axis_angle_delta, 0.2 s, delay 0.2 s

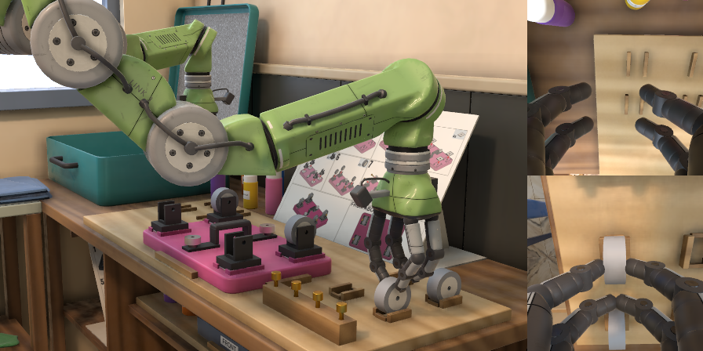R 527 -332 73, 0 0 -100, 0 100 0, 15, tips 18 -15 146, 18 16 146, -18 7 143, -18 -6 143. L 607 424 135, 0 0 -100, -1 -100 0, 43, tips 18 30 146, 18 -29 146, -18 -29 146, -18 29 146. Base. Camera -167 -1060 404, 53 83 -19, 84 -54 0

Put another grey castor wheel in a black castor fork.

right position: -2.0 4.4 4.5; rotation: -1.00 0.02 0.02 1.2; gripper: 0.0; thumb: 0.0 1.1 -0.5; index: 0.0 -1.8 -0.7; middle: 0.0 -0.6 -0.2; ring: 0.0 0.6 -0.3
left position: 0.0 0.0 0.0; gripper: 4.3; index: 0.0 0.0 0.0; middle: 0.0 0.0 0.0; ring: 0.0 0.0 0.0
base: 0.0 0.0 0.0
